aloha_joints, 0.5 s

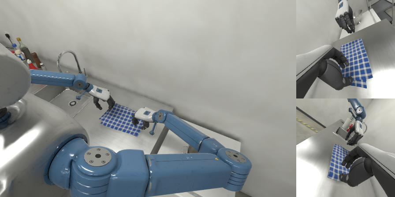R joints 63 55 -95 110 101 -27 -48, 579 -111 178, 5 21 -98, 15 97 22, 30, tips 21 41 176, 33 92 178, 9 92 178, -14 57 94, -30 56 84. L joints 54 60 -82 113 73 -38 -14, 598 200 175, 1 -2 -100, -45 89 -2, 45, tips 22 -33 176, 34 -100 178, 9 -100 178, -14 -57 94, -30 -56 84. Torso joints 642. Camera -10 -437 1149, 63 29 -72, 45 -89 3
[0.951, 1.056, -1.433, 1.969, 1.281, -0.659, -0.241, 0.33, 0.022, -0.033, 0.176, 0.034, -0.100, 0.178, 0.009, -0.100, 0.178, -0.014, -0.057, 0.094, -0.030, -0.056, 0.084, 1.103, 0.961, -1.663, 1.915, 1.760, -0.471, -0.834, 0.22, 0.021, 0.041, 0.176, 0.033, 0.092, 0.178, 0.009, 0.092, 0.178, -0.014, 0.057, 0.094, -0.030, 0.056, 0.084, 0.642]

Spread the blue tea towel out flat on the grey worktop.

[0.924, 1.123, -1.430, 2.008, 1.243, -0.643, -0.194, 0.33, 0.022, -0.034, 0.176, 0.034, -0.099, 0.178, 0.008, -0.100, 0.178, -0.014, -0.058, 0.093, -0.030, -0.056, 0.085, 1.135, 0.963, -1.687, 1.927, 1.695, -0.487, -0.734, 0.22, 0.021, 0.040, 0.176, 0.033, 0.092, 0.178, 0.009, 0.092, 0.178, -0.014, 0.057, 0.094, -0.030, 0.056, 0.084, 0.641]
